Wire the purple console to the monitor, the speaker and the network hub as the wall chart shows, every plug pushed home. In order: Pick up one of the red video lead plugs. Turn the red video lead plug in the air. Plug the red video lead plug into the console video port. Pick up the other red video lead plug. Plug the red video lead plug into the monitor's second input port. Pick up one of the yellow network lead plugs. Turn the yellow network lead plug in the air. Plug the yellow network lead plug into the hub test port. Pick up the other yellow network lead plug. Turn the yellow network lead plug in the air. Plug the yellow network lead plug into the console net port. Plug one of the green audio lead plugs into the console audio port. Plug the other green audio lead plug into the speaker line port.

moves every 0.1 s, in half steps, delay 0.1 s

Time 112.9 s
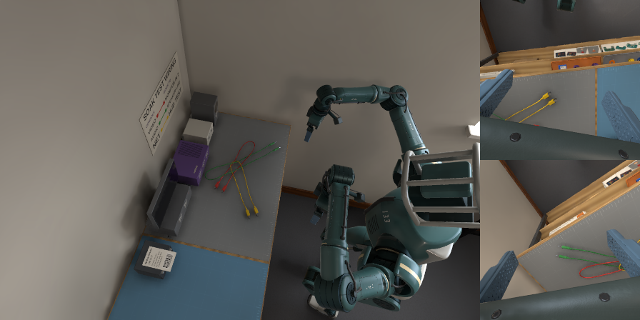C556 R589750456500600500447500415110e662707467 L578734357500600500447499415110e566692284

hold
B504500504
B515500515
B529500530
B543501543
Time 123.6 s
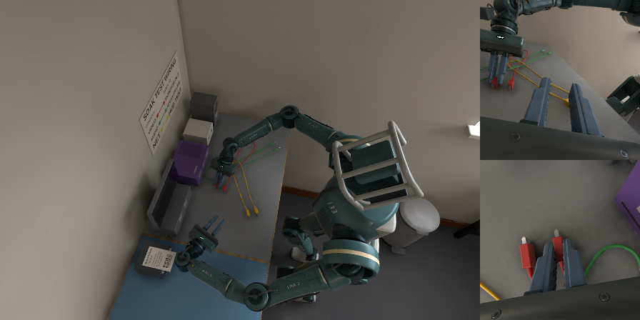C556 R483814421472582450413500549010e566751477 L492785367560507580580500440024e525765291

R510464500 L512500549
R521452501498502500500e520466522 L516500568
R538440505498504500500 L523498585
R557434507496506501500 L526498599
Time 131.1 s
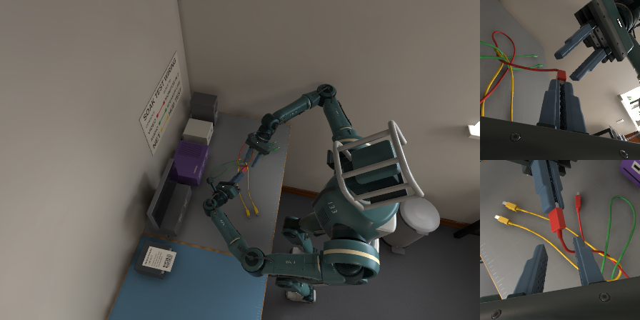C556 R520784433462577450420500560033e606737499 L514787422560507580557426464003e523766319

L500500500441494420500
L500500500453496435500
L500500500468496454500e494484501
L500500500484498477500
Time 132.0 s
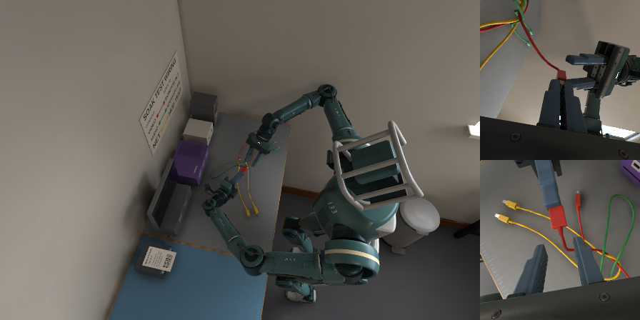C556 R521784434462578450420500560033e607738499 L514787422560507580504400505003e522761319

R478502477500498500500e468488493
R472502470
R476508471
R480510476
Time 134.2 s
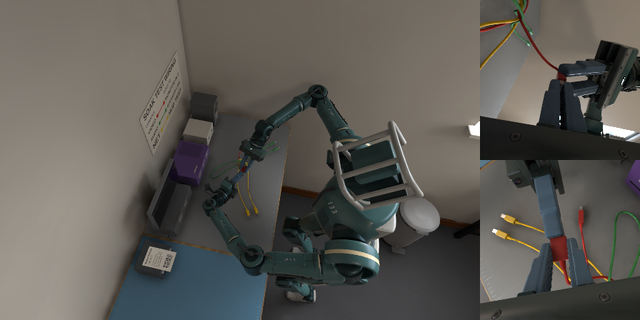C556 R513786426462578449420500560019e596736496 L514787422560507580504400505003e522761319

L500500500500500500500
hold
hold
hold
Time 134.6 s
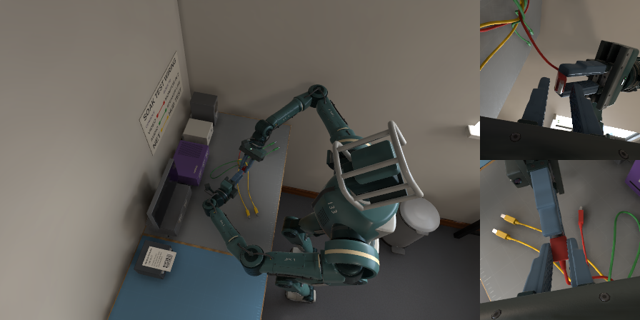C556 R513786426462578449420500560019e596736496 L514787422560507580504400505026e522761319

L497500497
L491498490
R496502499500504500500 L484498475498500500500
R489506498500510500500 L474496459497500503500
R479510497502520500500 L469492442492498508500
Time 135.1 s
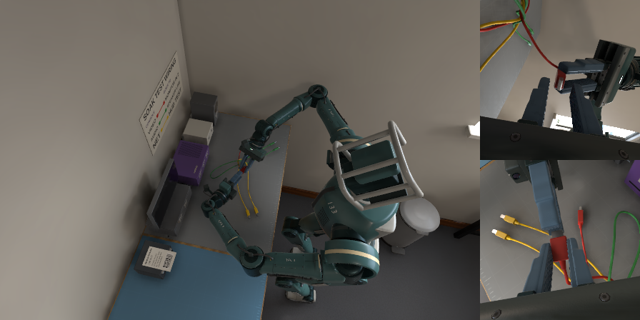C556 R513786426462577450420500561019e595736496 L512787420560507580504400506026e521760318

R465518498501534498500 L470488425483494516500
R458518498501542498500 L475488424478492522500
R461516499502540500500 L484490436478492522500
R465514500502536500500 L491492447478494522500
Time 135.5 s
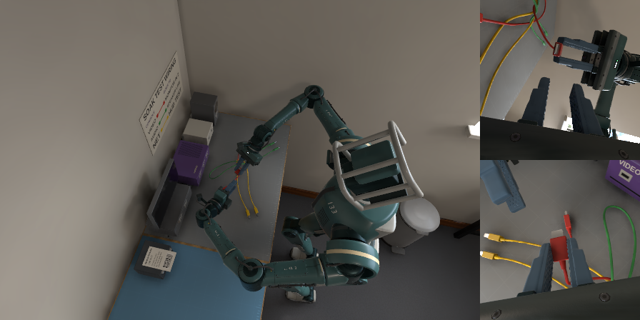C556 R506789425453579460436500576019e590735494 L506785405555522581514402517026e519752304

R467516502501534498500 L492490450481494523500
R461518499501540498500 L492488440478494530500
R448524498501552498500e440500465 L490484418473492542500e523412424
R438528499501562498500e427506452 L489480404471492552500e537404415
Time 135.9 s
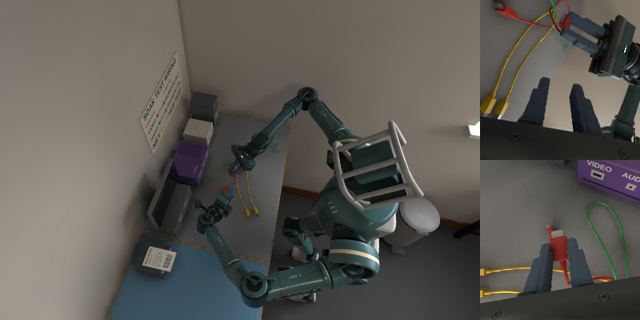C556 R498793425445580475459500591019e582736490 L504783393545544578531411533026e521740291

R436534501501566496500e422514443 L488480398475494558500e550408416
R438538501499560496500e430520441 L488482398478496561500e558426418
R443538502500548498500 L488480400480498562500e567438420
R451534504500534500500 L490480400484500563500e574460416
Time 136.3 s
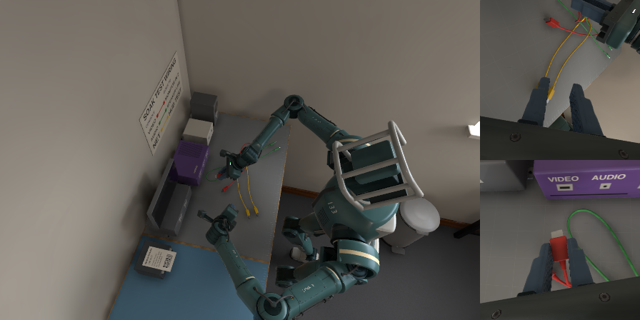C556 R485800425442581501503500600019e566738479 L501779372516570569561438549026e531721272

R460530506500520500500 L490480400487504565500e579500409
R471522507 L491482405490506562500e579538409
R481514505 L492484416495508557500
R490506502500500500500 L494488433496508544500
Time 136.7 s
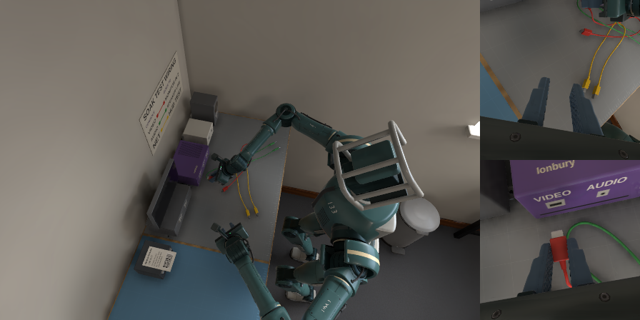C556 R476806426443582511520500598019e559742471 L499775351481575563583477551026e548720253

L495494456497506530500
L496498476498504517500
hold
R500500500 L500500498
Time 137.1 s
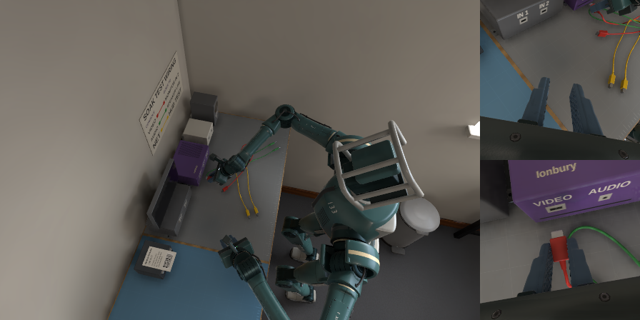C556 R475807427443581511520500598019e559743470 L498773340466569564588500547026e559727244

hold
hold
R494500501
R489498505500502500500
R483496508
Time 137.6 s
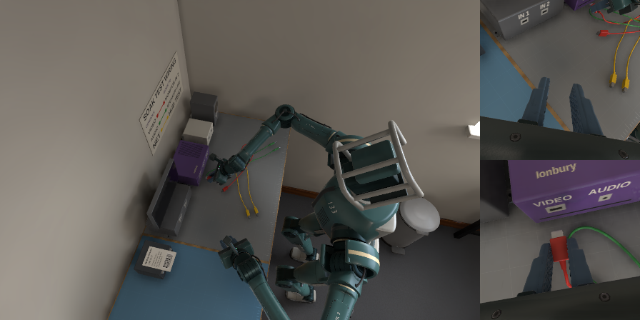C556 R474807427443582511520500598019e558743470 L498773340466569563588500547026e559728244

R480496509
R477496508
R477498506
R481500505
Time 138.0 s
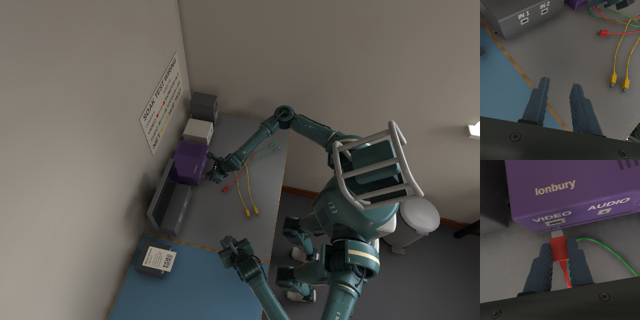C556 R470806428443582512521500598019e557743469 L498773340466570563588500547026e559728244

R484500504
R488500503
R486500503
hold
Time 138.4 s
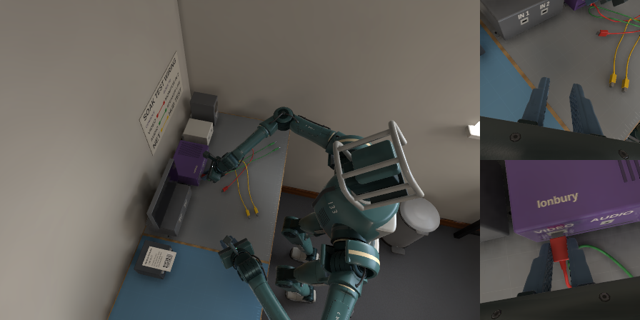C556 R468806429444582512521500598019e556743467 L498773340466570563588500547026e559728244

hold
R486500503
R483500504
R479500505
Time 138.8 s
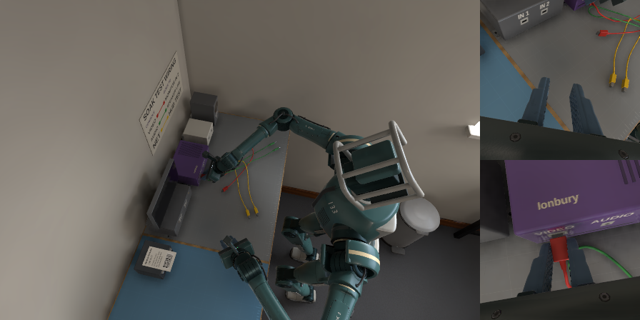C556 R467806429444582512521500598019e556743466 L498773340466569563588500547026e559728244

R479500505
hold
hold
R486500503
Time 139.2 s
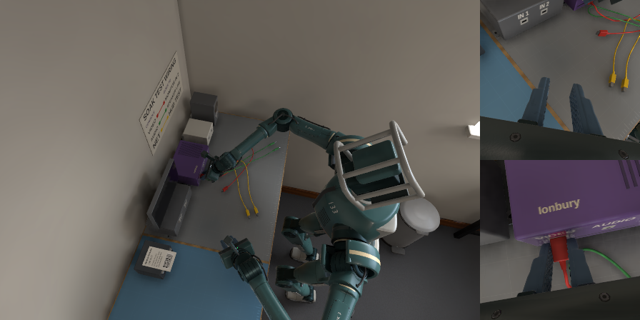C556 R466806429445583512521500598019e555744466 L498772340466569563588500547026e559728244

R490500502
R496500501
R498500500
R500498500
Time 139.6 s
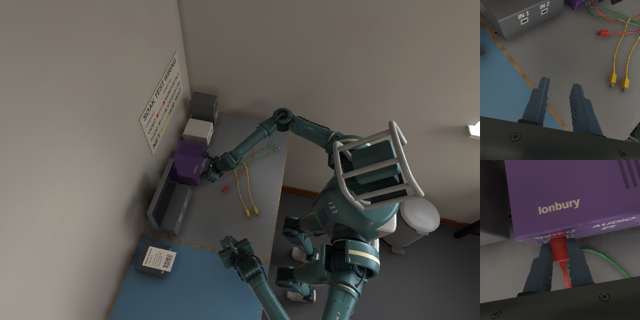C556 R466806429444582512521500598019e555743466 L498773340466570563588500547026e559728244

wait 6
R502496500
hold
hold
hold
R502496500500500500513
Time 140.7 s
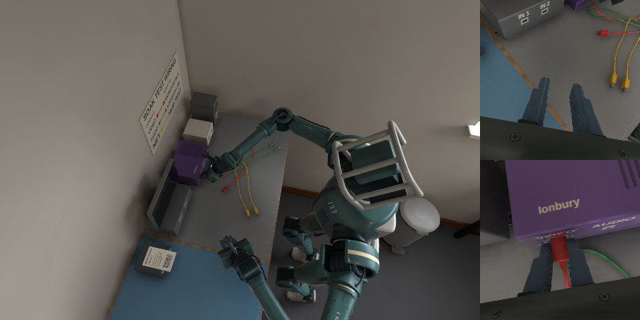C556 R466806429444582512520500598019e556743466 L498773340466570563588500547026e559728244

hold
hold
R500502502 L500500500
R502500501 L501494504502498501500
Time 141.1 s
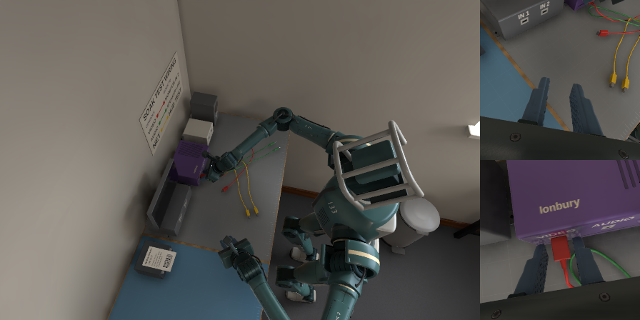C556 R466806429443582512520500598032e556743467 L498773340466570563588500547026e559728244

R506494501 L500484510505496505500
R514484497500498500500 L503468520510494508507
R523474494500494498500 L504450534515490513500
R531470491499484494490 L505434544519486518500
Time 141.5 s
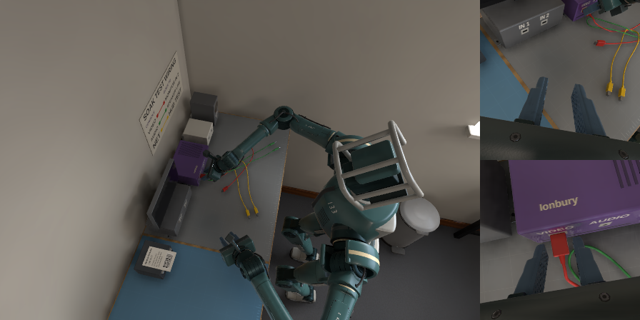C556 R468803429444582511519500598032e557742468 L498768343461564566586501551033e559727243

R536470489500470490500 L506422552522484522500
R540474486501454485500 L506418558524482523500
R542478486502440481500 L506418558525482525500
R541482484503432479500 L506418558523484525500e462478532
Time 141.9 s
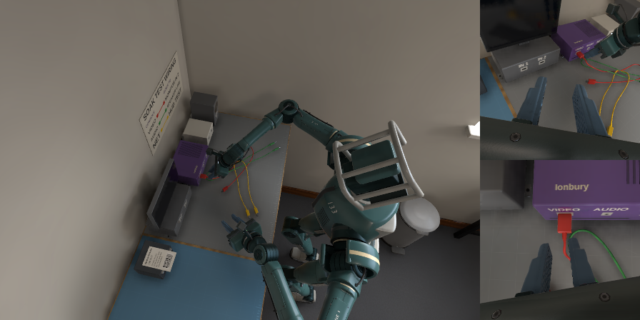C556 R476797426450586497493499600022e561738474 L499751355443546569579506561033e556724246

R541486484505430478500 L505416556523484527500e456474539
R541486484509430477500 L506416558523482527500e446474550
R544486485511430479500 L508416558523484527500e443474563
R544488485512432483500 L507420556519486528500e446470567
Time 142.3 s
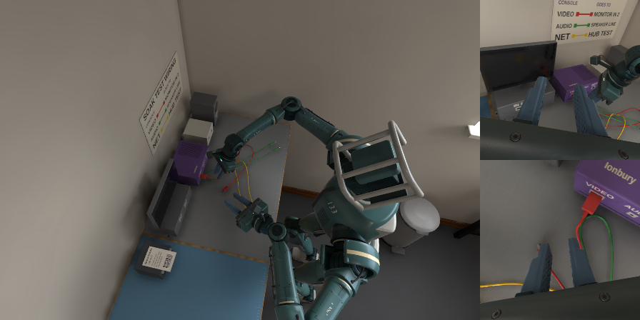C556 R486794423471594481445500583022e564736476 L500733367428521566569510572033e547719254

R540488488513438487500 L506426550517486527500e453468569
R532490488512450491500 L506444540513488520500e465472558
R522492490509466494500 L504462526508492515500
R511494495505482497500 L501478514504496509500
